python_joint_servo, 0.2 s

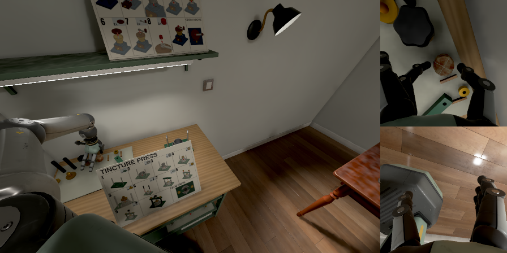R joints -22 18 -29 43 5 -15 148, 67 -350 461, 9 -12 -99, -43 -90 8, 126, tips 0 -75 145, 23 74 147, 0 74 147, -23 74 147. L joints 86 73 -124 55 -57 5 -85, 390 768 899, -7 25 -97, 96 27 0, 54, tips 0 38 145, 23 -102 130, 0 -34 146, -23 -101 131. Torso joints 849. Base. Head 20 41. Camera 132 32 1585, 71 26 -65, 35 -94 0
right.servo_j([-0.377, 0.322, -0.511, 0.755, 0.079, -0.263, 2.581])
right.gripper.move(0.126)
right.move_thumb(0.000, -0.075, 0.145)
right.move_index(0.023, 0.074, 0.147)
right.move_middle(0.000, 0.074, 0.147)
right.move_ring(-0.023, 0.074, 0.147)
left.servo_j([1.493, 1.268, -2.169, 0.968, -0.996, 0.083, -1.492])
left.gripper.move(0.054)
left.move_thumb(0.000, 0.038, 0.145)
left.move_index(0.023, -0.102, 0.130)
left.move_middle(0.000, -0.034, 0.146)
left.move_ring(-0.023, -0.101, 0.131)
torso.move(0.849)
base.move(0.000, 0.000, 0.000)
head.move(0.356, 0.709)

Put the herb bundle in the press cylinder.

left.servo_j([1.491, 1.267, -2.170, 0.966, -0.992, 0.084, -1.491])
left.gripper.move(0.056)
left.move_thumb(0.000, 0.037, 0.145)
left.move_index(0.023, -0.103, 0.129)
left.move_middle(0.000, -0.036, 0.146)
left.move_ring(-0.023, -0.103, 0.130)
